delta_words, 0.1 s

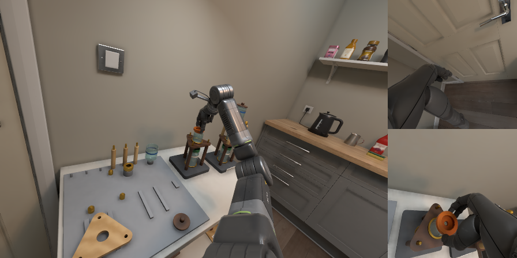R 95 260 667, 0 100 0, -13 0 99, 45, tips 14 15 124, 24 77 125, 6 74 125, -10 42 56, -22 41 51. L -441 115 0, 0 100 0, 92 0 -38, 96, tips 15 12 123, 21 -106 124, 4 -106 125, -13 -107 122, -28 -104 102. Base. Head -68 17. Camera 498, 9 37 92, 97 -23 0

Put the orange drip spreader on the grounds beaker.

R right 1 down 2 away 2 tipaway 0 close 15t502512498i498493499m500497499r500500500l500501500 L right 0 B500500500 E501500
